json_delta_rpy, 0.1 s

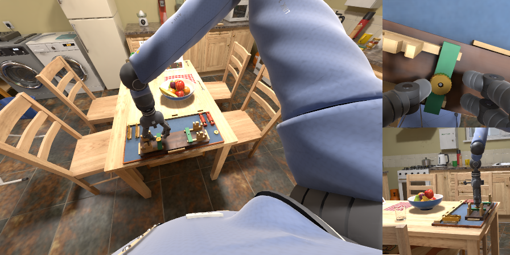R 589 47 105, 1 -4 -100, 22 -97 5, 36, tips 0 -29 177, 15 29 178, -15 29 178. Base. Camera 132 -22 671, 63 -16 -76, -25 -97 0

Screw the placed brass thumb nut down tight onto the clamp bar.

{"arm": {"position": {"x": 0.3, "y": 2.3, "z": -3.3}, "rotation": {"roll": -0.3, "pitch": -0.1, "yaw": 2.6}, "grip": 0.18, "thumb": {"thumb_x": 0.0, "thumb_y": -8.1, "thumb_z": 2.8}, "index": {"index_x": 0.0, "index_y": 4.0, "index_z": 1.8}, "middle": {"middle_x": 0.0, "middle_y": 4.0, "middle_z": 1.8}}}
